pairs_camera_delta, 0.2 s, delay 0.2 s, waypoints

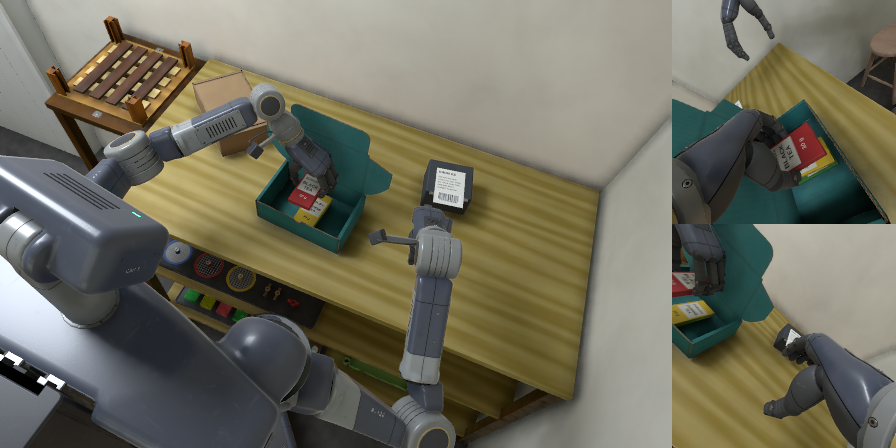R 168 33 1009, -3 41 91, 21 -89 40, 78, tips 15 0 125, 21 93 126, 4 93 126, -12 94 122, -28 94 107. L -62 -89 1145, -6 53 85, -89 -41 19, 53, tips 16 -10 124, 21 -78 125, 4 -78 125, -13 -78 122, -28 -90 109. Base. Camera 1053, 7 -53 -85

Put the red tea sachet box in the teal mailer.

R: position x=+0 y=+0 z=+0 rotation rx=+0.0 ry=+0.0 rz=+0.0 grip=+1 thumb thumb_x=+0 thumb_y=+0 thumb_z=+0 index index_x=+0 index_y=+0 index_z=+0 middle middle_x=-1 middle_y=+0 middle_z=+0 ring ring_x=-1 ring_y=+0 ring_z=+0 little little_x=+0 little_y=+1 little_z=+0 | L: position x=+0 y=+3 z=+7 rotation rx=-0.2 ry=-0.3 rz=-0.2 grip=-15 thumb thumb_x=-1 thumb_y=-12 thumb_z=-1 index index_x=+0 index_y=+6 index_z=-1 middle middle_x=+0 middle_y=+4 middle_z=-1 ring ring_x=+1 ring_y=+1 ring_z=+0 little little_x=+0 little_y=+0 little_z=+0 | base forward=+0 left=+0 turn_left=+0.0
